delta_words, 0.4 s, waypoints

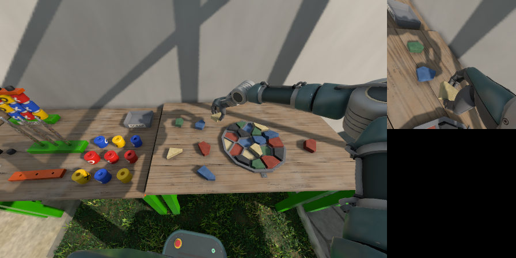R 130 468 517, 0 100 -1, -45 1 89, 35, tips 15 22 124, 23 73 125, 6 72 125, -10 43 55, -22 42 51. Base. Camera 551, 0 74 67, 100 0 0

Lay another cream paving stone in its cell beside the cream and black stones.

R right 33 down 1 near 51 cw 20 close 15t502524493i499487497m500489497r500500500l500500500 B500500500
